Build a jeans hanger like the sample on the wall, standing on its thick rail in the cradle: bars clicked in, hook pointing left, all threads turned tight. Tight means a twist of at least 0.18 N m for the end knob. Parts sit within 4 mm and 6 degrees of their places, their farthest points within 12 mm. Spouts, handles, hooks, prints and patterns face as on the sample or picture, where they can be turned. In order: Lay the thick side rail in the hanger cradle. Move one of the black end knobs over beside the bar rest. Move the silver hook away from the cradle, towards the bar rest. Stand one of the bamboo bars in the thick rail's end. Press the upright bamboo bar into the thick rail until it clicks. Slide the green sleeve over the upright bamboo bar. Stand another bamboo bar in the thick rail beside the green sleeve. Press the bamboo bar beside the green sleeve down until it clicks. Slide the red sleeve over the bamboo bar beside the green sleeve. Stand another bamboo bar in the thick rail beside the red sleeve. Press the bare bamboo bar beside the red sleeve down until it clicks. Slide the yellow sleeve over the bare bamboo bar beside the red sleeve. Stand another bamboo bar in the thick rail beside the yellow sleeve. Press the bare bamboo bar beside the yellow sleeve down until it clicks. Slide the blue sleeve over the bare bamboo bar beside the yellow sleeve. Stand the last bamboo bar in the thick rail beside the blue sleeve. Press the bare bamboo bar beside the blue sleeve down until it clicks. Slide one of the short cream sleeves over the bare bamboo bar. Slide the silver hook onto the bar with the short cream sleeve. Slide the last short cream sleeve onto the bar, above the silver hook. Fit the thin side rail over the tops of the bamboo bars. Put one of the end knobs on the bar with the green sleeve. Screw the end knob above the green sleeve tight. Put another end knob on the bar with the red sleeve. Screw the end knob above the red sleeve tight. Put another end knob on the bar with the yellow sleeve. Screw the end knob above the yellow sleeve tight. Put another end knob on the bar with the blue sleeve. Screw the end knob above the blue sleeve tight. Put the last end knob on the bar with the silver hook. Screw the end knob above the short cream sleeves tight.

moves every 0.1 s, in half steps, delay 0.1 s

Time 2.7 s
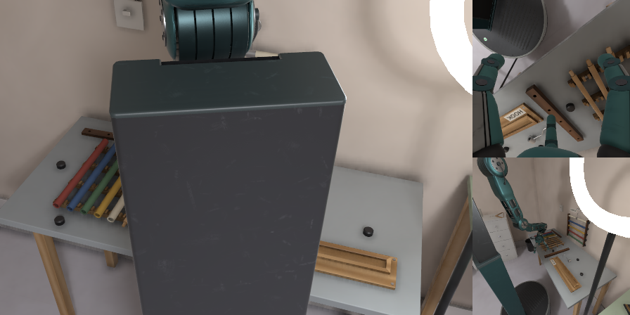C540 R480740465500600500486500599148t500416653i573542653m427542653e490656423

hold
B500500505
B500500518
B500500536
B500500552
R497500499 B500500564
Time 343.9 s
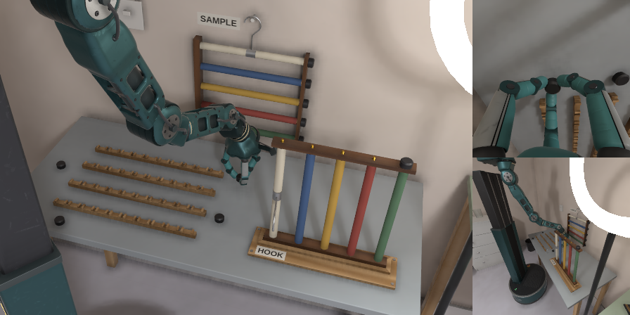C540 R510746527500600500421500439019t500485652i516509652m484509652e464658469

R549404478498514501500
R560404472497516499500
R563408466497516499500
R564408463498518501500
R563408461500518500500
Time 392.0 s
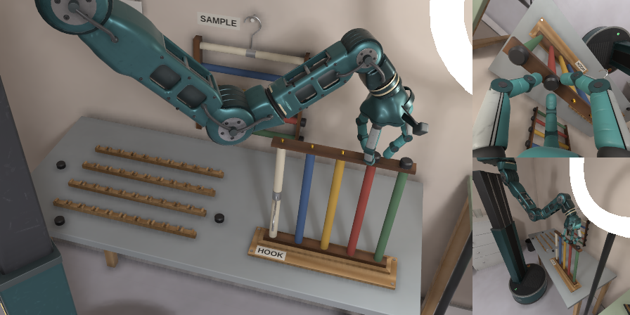C540 R577673464500600500400500502034t500475653i522513652m478513652e501643452

R499508498t500505500
Rt500504500i496498500m504498500
R500502500500502500500t500499500i496498500m504498500
Ri496498500m504498500
R498500501500502500500t500501500i499500500m499500500
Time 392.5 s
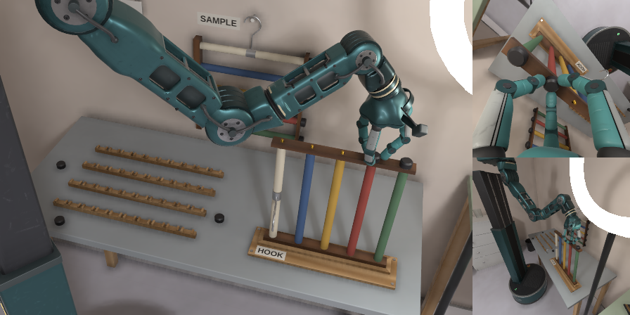C540 R577674464500600500400500503024t500479652i517510653m483510652e500643452

R500500500500502500500t500512495i486492492m513492492
R500502500500506500500t500523489i473485482m526485482
R500500500500528500500t500530482i466480472m534480473
R500500500500548500500
R498500501500540500500t500525485i469482476m530483478
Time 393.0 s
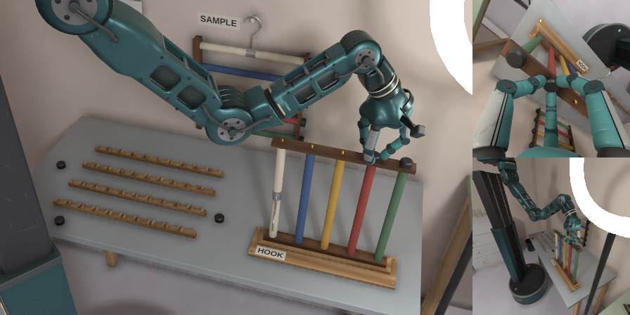C540 R577674464500600500401500510019t500482652i516509651m485509651e500643453

Rt500527483i466480473m532482475
hold
hold
R498500501500530500500
R498500501500554500500
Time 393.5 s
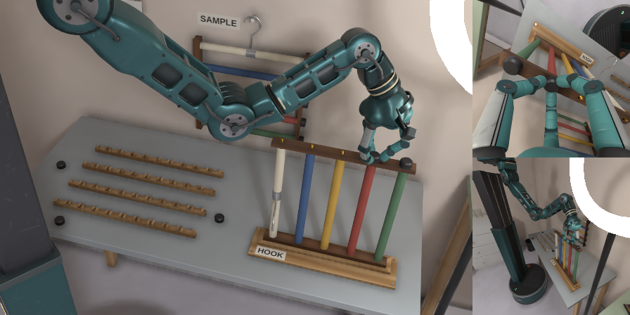C540 R577674463500600501404500529019t500483651i516509651m485509651e501642455

R499500503498546501500
hold
hold
hold
R497498499500530500500
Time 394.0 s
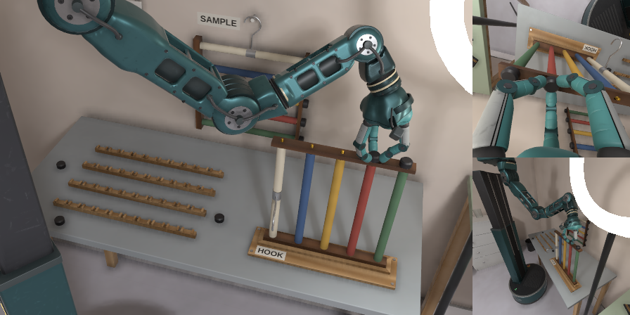C540 R577674464500600500414500551019t500483651i516509651m485509651e503640457

R497500499500554500500
R501500502500546500500
Ri466481473m533483475
R498498501500506500500m533483475
Rm533483476
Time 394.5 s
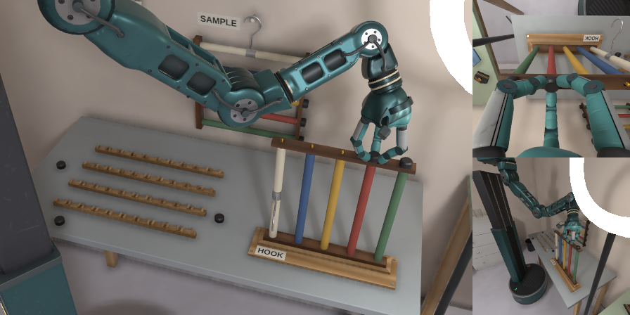C540 R577674464500600500430500571019t500483651i516509651m485509651e505637458

Ri466481473m533483476
Ri466481473m533483476
R498500501500504500500i466481473m533483475
R498500501500526500500i466481473m533483475
R498500501500552500500i466481473m533483475
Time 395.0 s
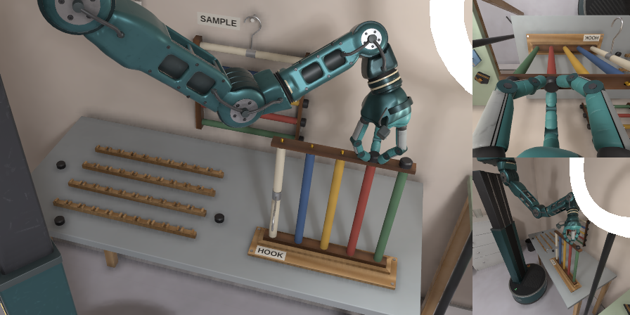C540 R577674464500600500431500573019t500483651i516509651m485509651e505638458

R498498501500548500500i466482473m533483475
Ri466482472m533483475
Ri465482472m533483475
Ri465482473m533483476
Rt500524486i470484478m529486480
Rt500511495i486493493m513493493
R500500500t500499500i500500501m500500501
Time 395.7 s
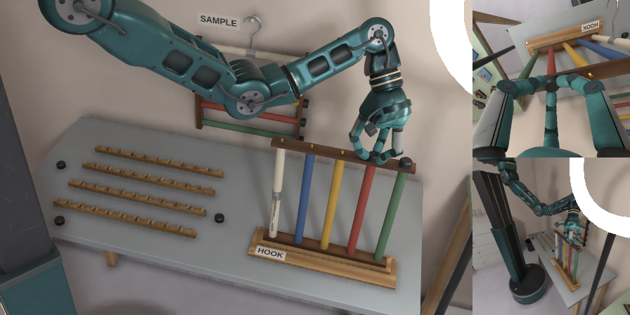C540 R577674464500600500450500587019t500482652i516509652m485509651e507634460

Rt500499500i501500500m499500500
Rt500499500i501501500m499501500
Rt500499499i501501499m499501499
R500500500500502500500t500497499i502501499m498501499
Ri502501499m497502499
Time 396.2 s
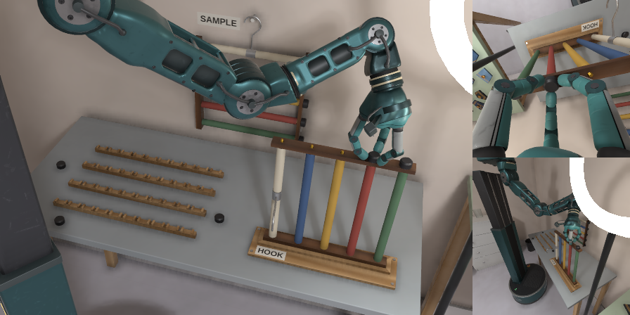C540 R577674464500600500451500587025t500479652i518511652m483510651e508634460

Ri502501500m498501500
Rt500499501i502501501m498501501
Rt500499501i502501501m498501501
Rt500498501m498501501
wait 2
R498492501t500498500i502501500m498501500
R498482501
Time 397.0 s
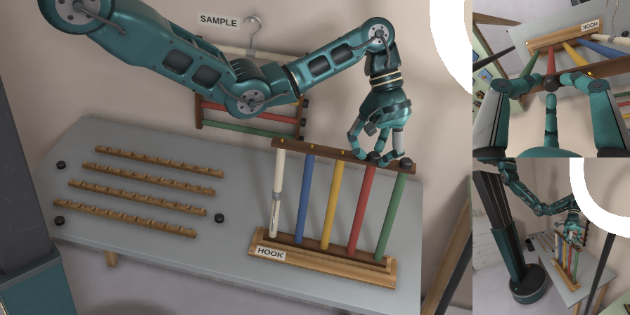C540 R577674464500600500452500588033t500475652i521512652m479512652e508634460

R500468500
R498458505
R488458529498492501500
R476468559496484502500
R462496584495478503500
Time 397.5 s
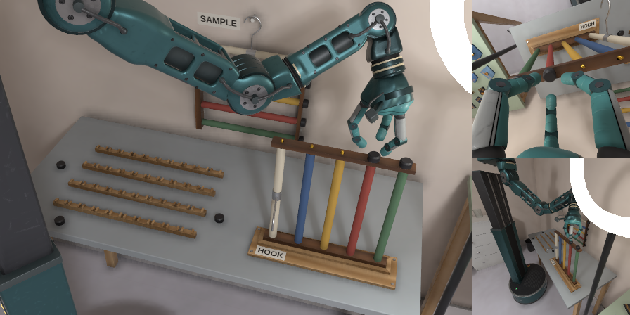C540 R576666466500600500450500587037t500473652i523513652m477513652e509632462

R454522595493476504500
R450546592493474504500
R451558585495476503500
R446568576495476503500
R446570570496476502500
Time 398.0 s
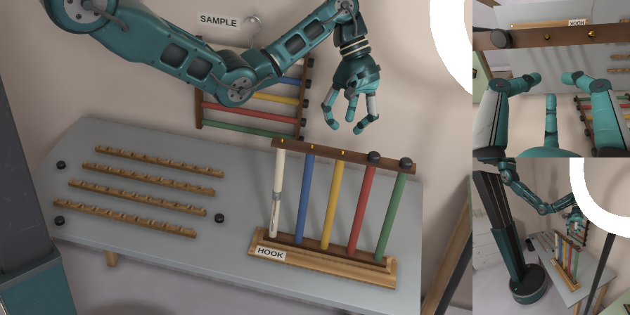C540 R563674490498600494432503573037t500473652i523513652m477513652e497638474

R444576566497476504500
R444578562497476504500
R441582556498476501500
R440584550498476501500
R438586542500476500500
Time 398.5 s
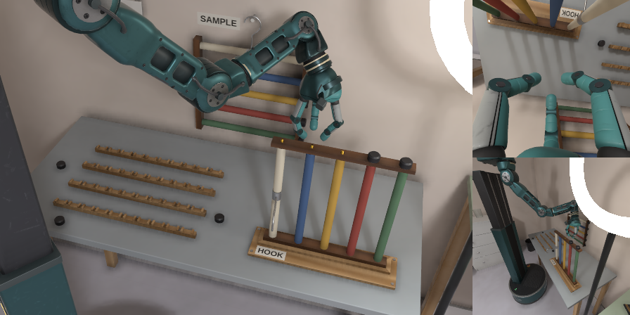C540 R548694505498599490418504556037t500473652i523513652m477513652e485645478

R437586534501478502500
R434590524503478501500
R435590517504478500500
R432592507506478499500
R431590501507478501500
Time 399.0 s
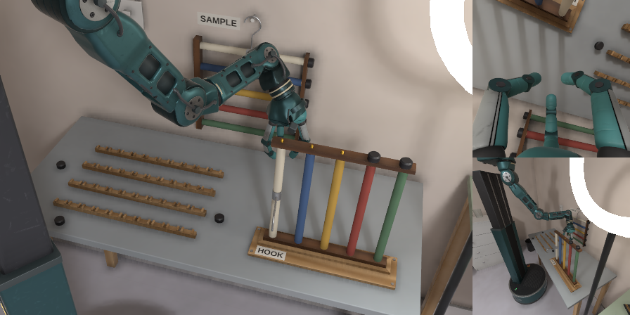C540 R533714512499600490409503540037t500473652i523513652m477513652e474652475

R430590490507478501500
R434588484509480500500
R441580480509482500500
R453566481509484500500
R466546486507488501500
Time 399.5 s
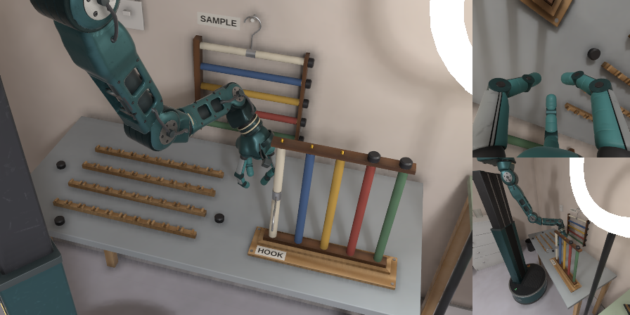C540 R516737510500600497403501523037t500473652i523513652m477513652e462660465

R479530488
R491514496503496501500
hold
R500500500500500500500
R500498500
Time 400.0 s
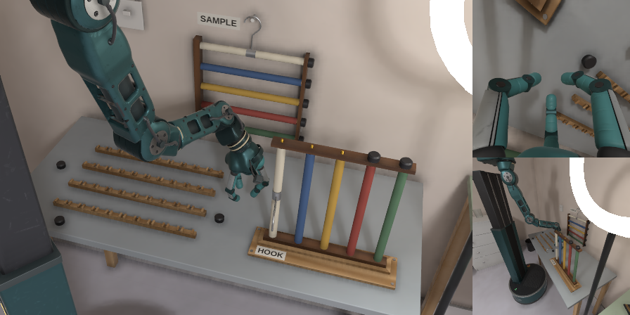C540 R511744508500600500401500517037t500473652i523513652m477513652e458662460

hold
B499500500
B490500500
B475500500
B461500500
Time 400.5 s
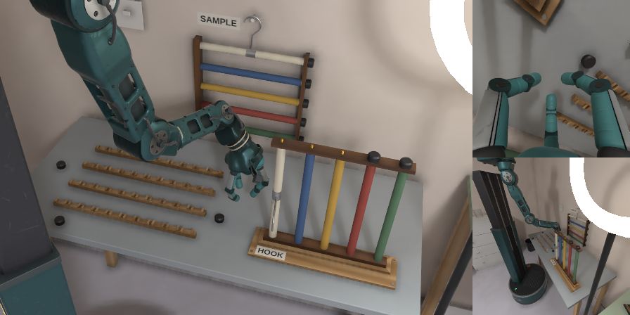C540 R510744507500600500402500517037t500473652i523513652m477513652e455662458

B456500500
B461500500
B475500500
hold
hold
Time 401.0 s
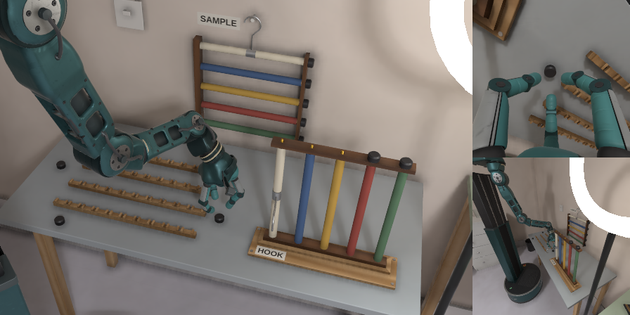C540 R494743494501600501402501517037t500473652i523513652m477513652e442662448

hold
hold
hold
hold
hold
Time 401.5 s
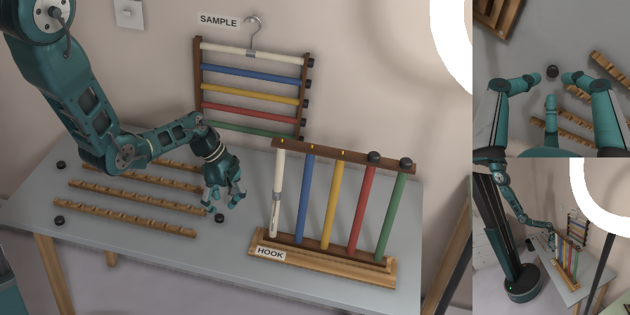C540 R496744496500600500402500517037t500473652i523513652m477513652e443662449

hold
hold
R501508502
R499514498
R499528498
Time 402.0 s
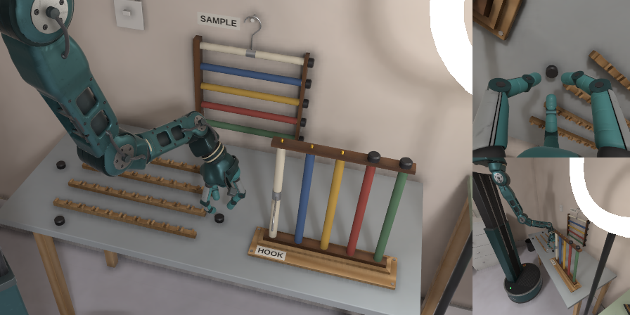C540 R496745496500600500401500517037t500473652i523513652m477513652e443661450

R502540499
R503544501
R503542501
R501532502
R498520501
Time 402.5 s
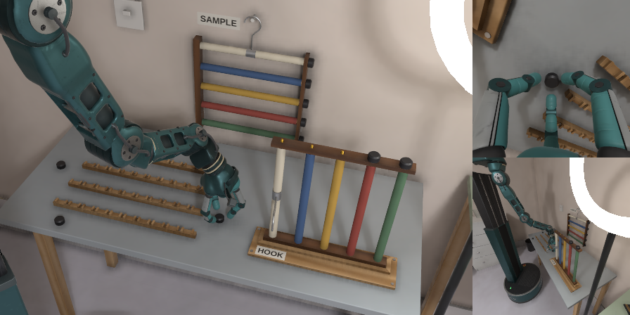C540 R496755496500600500402500517037t500473652i523513652m477513652e448659456

R497510499
hold
Rm500500501
hold
Rt500502501i499499501m501499501
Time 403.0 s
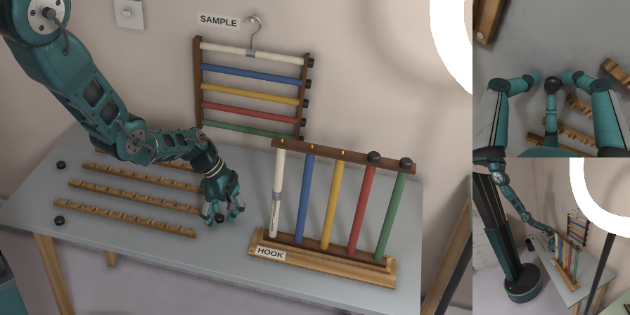C540 R496756496500600500401500517037t500473652i523513652m477513652e448658457

Rt500504500i497498500m503498500
Rt500505500i496498500m504498500
Rt500506500i496498500m504498500
Rt500505500i496498500m504498500
Rt500505500i496498500m504498500
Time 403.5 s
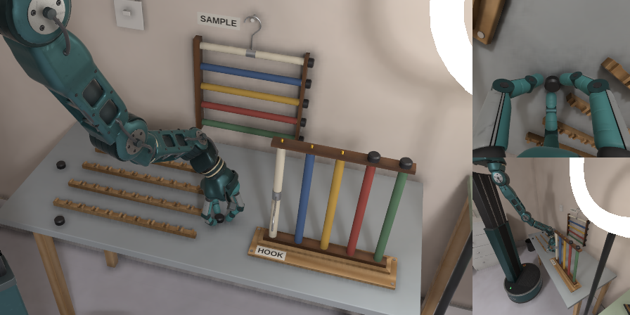C540 R496756496500600500401500517029t500478653i520512652m481511652e448658457

Rt500505500i496498500m504498500
Rt500501500i500500501m504498500
Rt500506497i493496496m507496496
Rt500512494i485492492m514492492
R498504496t500517492i480488488m519489488
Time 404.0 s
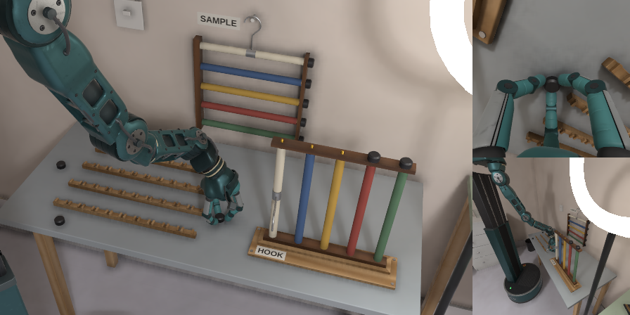C540 R496756496500600500401500517021t500482652i518510652m485509652e448658457

R499494498
R497480499
R501456502t500514493m517490490
R504440503498498501500
R520426517496496502500
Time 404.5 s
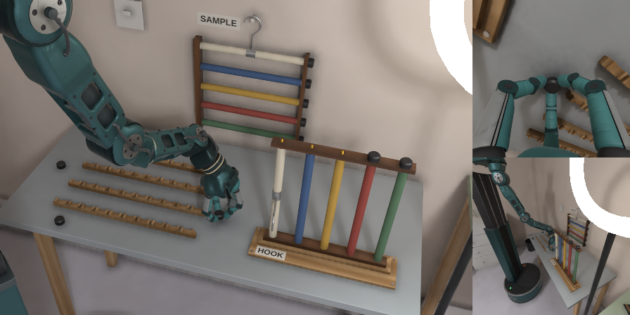C540 R496750496500600500401500517019t500483652i517510651m485508651e445661452

R538422535495494503500
R556420548495492503500
R566422552494490505500
R571420547494488505500
R571418538495488503500
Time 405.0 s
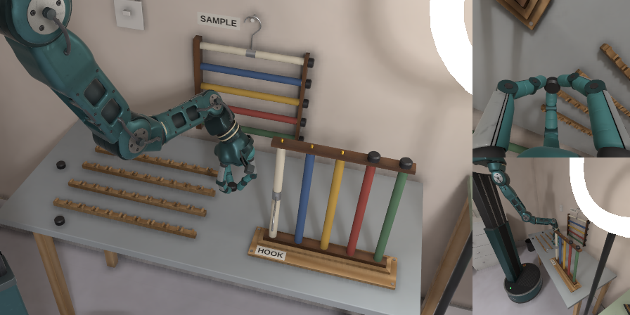C540 R506732505498600496401499511019t500483652i517510651m485508651e451657458

R569414526496490502500
R568412515496492502500
R568410502498492501500
R568408493498492501500
R566408480500494500500
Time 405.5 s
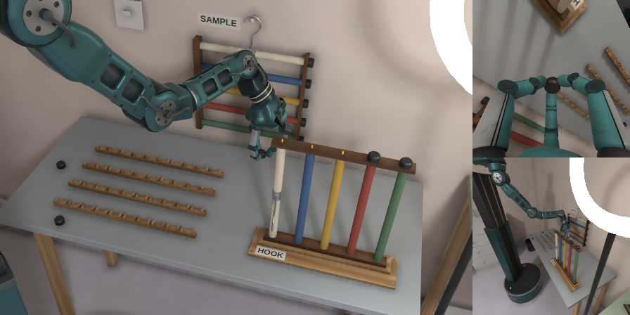C540 R526708510496600492400497502019t500483652i517510651m485508651e466646468

R564408472502494499500
R560410463
R560410459502496499500
R558416451503494501500
R557420444504494500500
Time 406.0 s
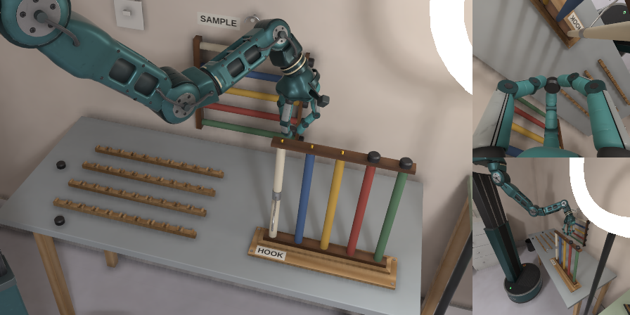C540 R540687503497600493400497498019t500483652i517510651m485508651e474642466

R557424436504496498500
R554432426504496498500
R551448414504496498500
R545466406505496497500
R536488411
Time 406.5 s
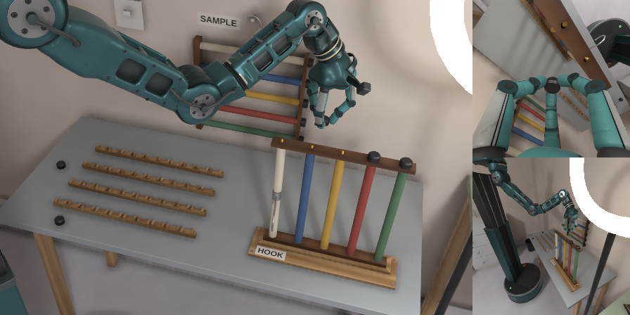C540 R555669486498600496400498493019t500483652i517510651m485508651e485637459

R528504421504498498500
R520510445504498498500
R512508465t500515492i481488489m517491490
R504504487i481488489m517491490
R501502497i481488489m517491490
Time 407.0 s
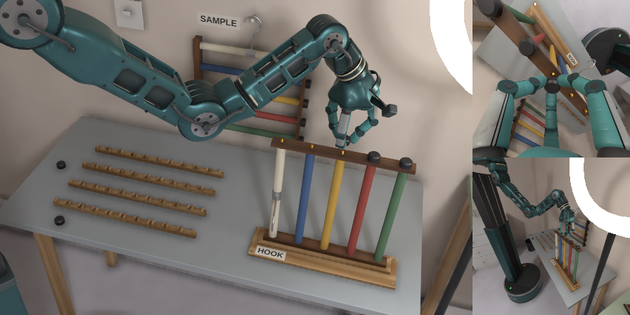C540 R562668469500600500400500491019t500483652i517510651m485508651e487639449

Ri481488489m518491491
Ri481488489m518492491
R500500500i481488489m518492490
Ri481488489m518492490
R500504500i481488489m518492490
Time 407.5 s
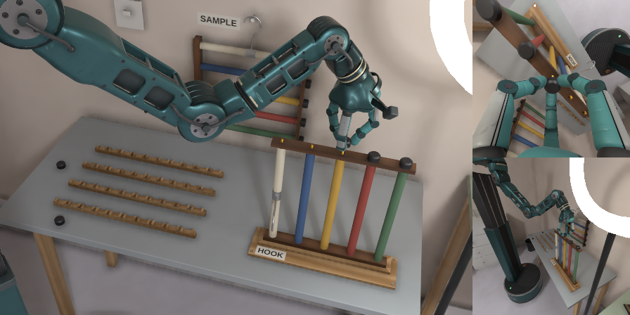C540 R562669468500600500400500491019t500483652i517510651m485508651e487639448

R500508500i481488489m518492490
R500512500i481488489m518492490
R500514500i481488489m518492490
R500514500i481488489m518492490
R500514500i481488489m518492490
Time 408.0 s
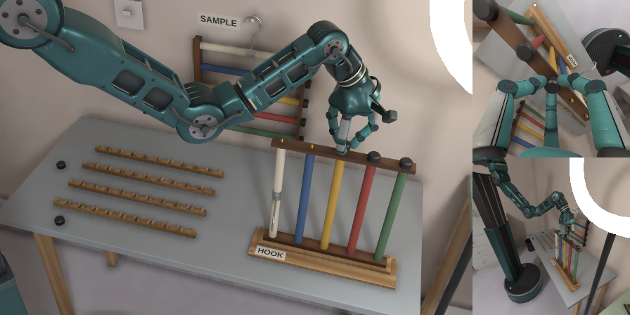C540 R562671468500600500400500491019t500483652i517510651m485508651e487640448

R498512501i481488489m518492490
R498512501i481488489m518492490
R500510500500522500500i481488489m518492490
R501506497500564500500i481488489m518492490
R501502497500598500500t501513493i481488489m518492490
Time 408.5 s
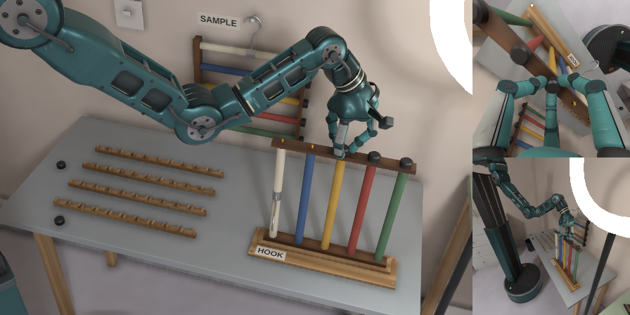C540 R562674468500600500401500510019t500484651i517510652m486508651e486640449

R501502497500610500500i481488489m518492490
R500502500500612500500i481488489m518493490
R500502500498612501500i481488489m518493491
R499502498498612501500i480488488m518493490
R499502498500612500500i480488488m518493490
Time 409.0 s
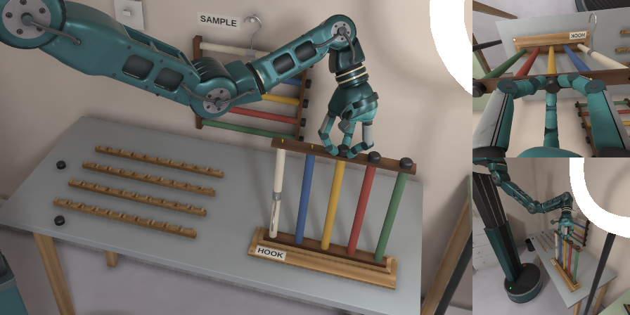C540 R562674468500600500445500583019t500483651i517510652m486508651e492631456

R497500499500588500500i480488488m518493490
R497500499500546500500t501514494i481488489m518493491
Ri481488488m518493490
Rt501514494i481488489m518493491
Rt501514493i480488488m518493490
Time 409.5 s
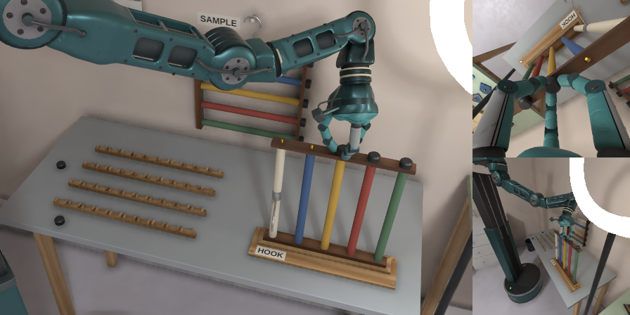C540 R562674467500600500491500600019t500483652i517510652m486508651e499618459

Rt500507497i490494495m510496496
Rt500500499i499500500m501500500
Rt500499500i501500500m499500500
R500502500t500499500i501501500m499501500
R500498500t500498500i501501499m499501499
R500488500t500498500i502501500m498501500
R499480503t500498500m499501500
R497476504t500499500m499500499
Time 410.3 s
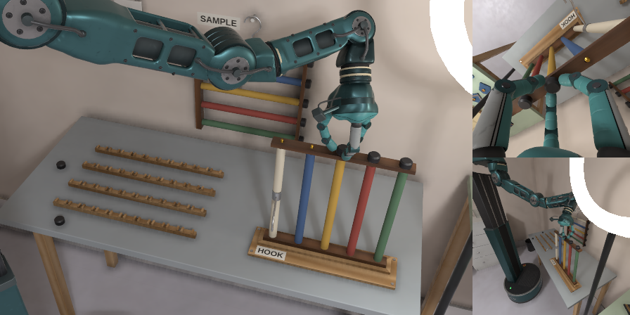C540 R562673468500600500491500600026t500480652i520512652m482510652e499618459

R497480504500476500500t500499500i499500500m499501500
R499490503501434502500t500498500m498501500
R500500500501402502500m498501501
R500500500500390500500t500498501i500500501m498501501
R499500498501390497500
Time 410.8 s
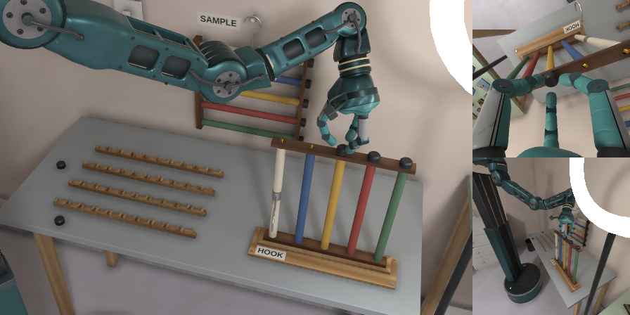C540 R561670468499600501454499589029t500477652i520511652m481511652e495626458

R499500498501390497500i501500500
R498502496500390500500
R499506498500388500500
R502506499500412500500
R502504499499454498500
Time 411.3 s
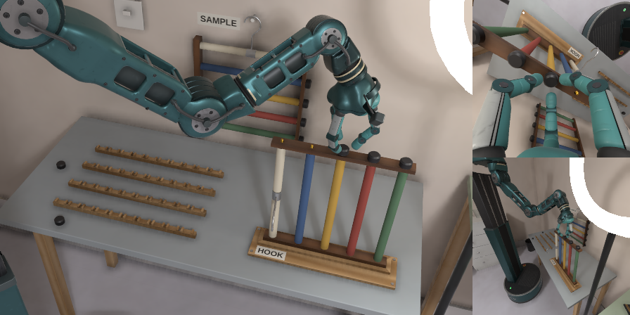C540 R561670468499600500401499511031t500476653i520512652m480512652e487639450

hold
hold
hold
hold
R499508498501500502500t500503500i498499500m502499500
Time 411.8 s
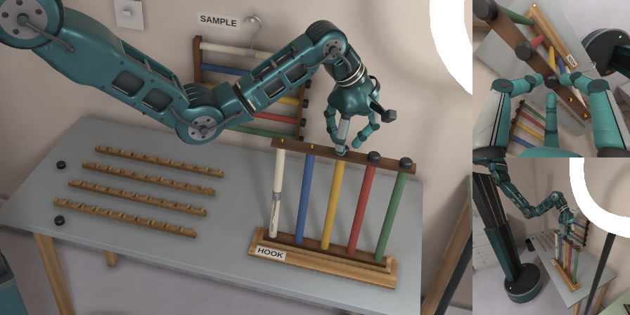C540 R561670468500600500400500491031t500476653i520512652m480512652e487640448

R499514498t500505500i496498500m504498500
Rt500506500m504498500
R498504501500502500500t500506500i496498500m504497500
Rt500501500i499500500m501500500
R498500501500508500500t500506497i493496497m507496496
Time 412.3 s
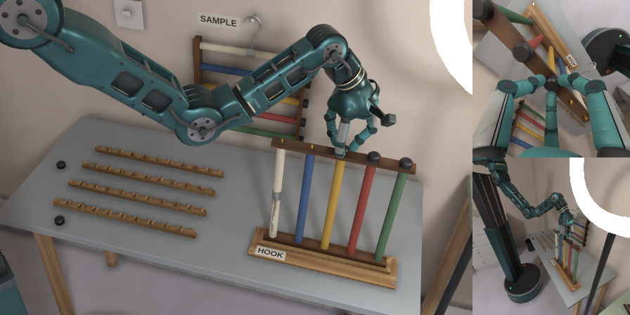C540 R561672468500600500400500491023t500481654i518510653m483510653e486640448

R498502501500544500500t500511494i487492493m514492492
R499502503500582500500t500515492i483490490m517490490
R499502503500604500500
R499502503498610501500t500510495i489494494m510494495
R498504501498612501500t500504499i496498499m503498499
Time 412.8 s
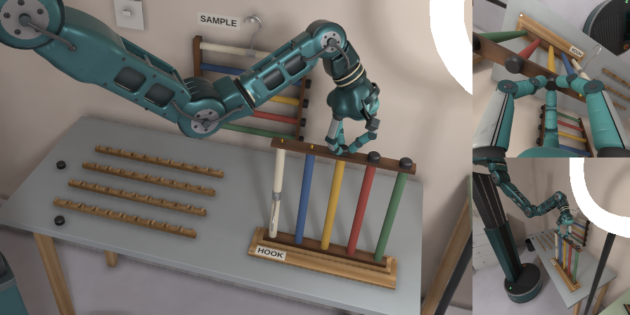C540 R561672468500600501411500546015t500484651i514508650m487508650e489635454

R501504502498612501500i498499500m502499500
R500504500499612503500
R498504501499606503500
R499504498498570501500
hold
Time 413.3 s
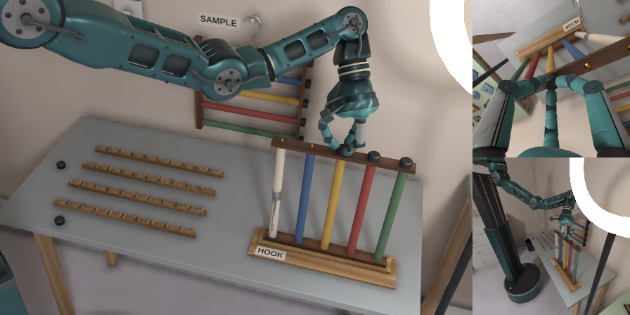C540 R561672468500600501485499599017t500483652i514508651m486508651e499618459

R497504499i497497498m503498498
Ri497497498
Ri497497498
Rt500503498i498498499m502498499
R498494501t500501500i499499500m501499500
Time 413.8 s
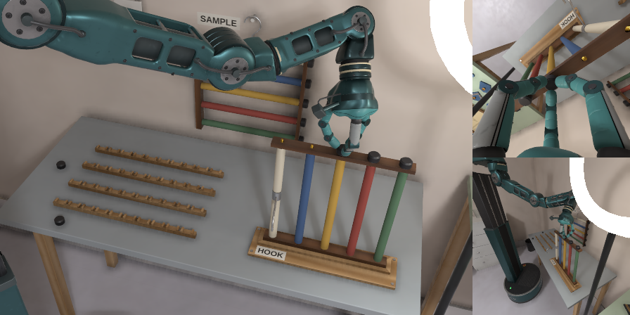C540 R561672468500600500490500600016t500483652i514508651m486508651e499618459

R499486503500494500500t500499500i501500500m499500500
R501486502500458500500t500498500m499501500
R500494500501416502500t500496501i503502501m497502501
R497498499500394500500t500496500i503502501m497502501
R499498498502390499500t500497500i503502501m497502501
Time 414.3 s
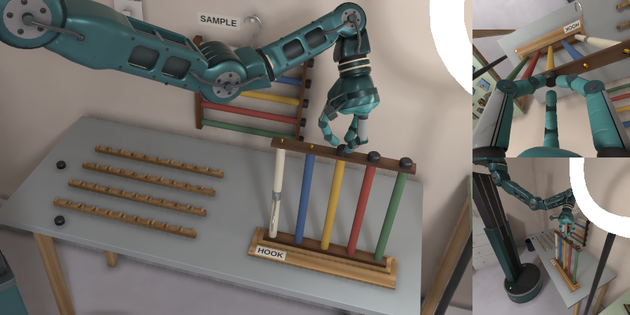C540 R561670468499600500445499584022t500480652i516509651m484509652e493628457

R499500498500388500500
R501502497500388500500
R501506497499390498500
R502506499501396497500
R500504500502432499500
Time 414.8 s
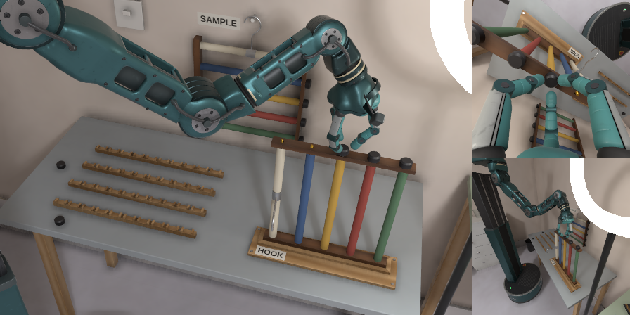C540 R561670468500600500401500511025t500479652i518510652m482510652e487638451

hold
R500502500500496500500
R500502500
hold
Rt500502500i499499500m502499500
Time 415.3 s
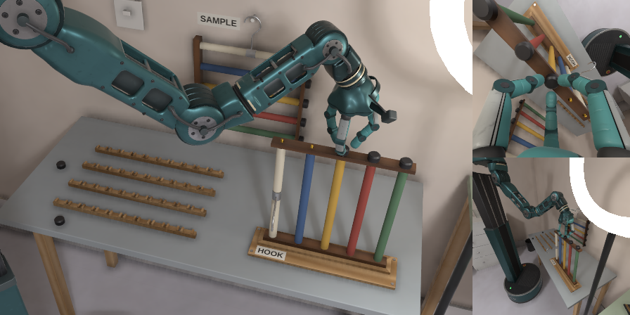C540 R561670468500600500400500491025t500479652i518510652m482510652e487640448

R499506498t500504500i497498500m504498500
R499512498
R500512500t500504500i497498500m504498500
R500506500500508500500t500499500i501500500m501500500
R500504500501544502500t500504498i494497497m507496497
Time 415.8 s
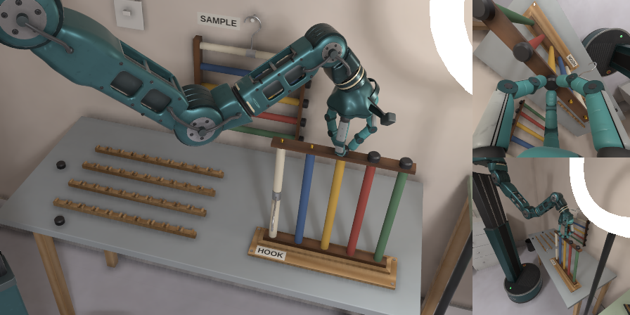C540 R561672468500600500400500491019t500483652i516509652m485509653e486640448

R500506500499584503500
R501504502499606503500
R501504502498612501500
R501504502498612501500
R500504500498614501500
